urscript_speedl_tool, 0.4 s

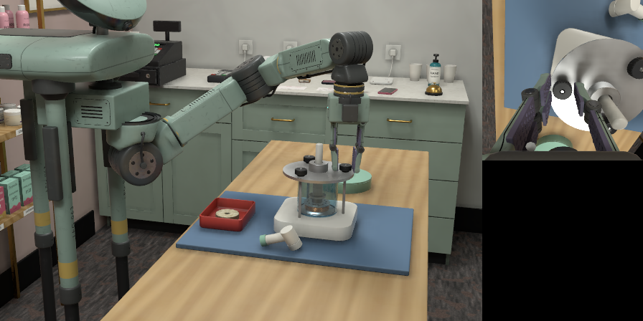R 229 396 1354, 1 100 0, -100 1 5, 31. Base. Camera 564, 0 28 96, 100 0 0

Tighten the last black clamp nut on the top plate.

speedl(in_tool([0.000, 0.000, 0.000, 0.00, 0.00, -0.01]), a=5)
rq_move(222)
set_base([0.000, 0.000, 0.000])
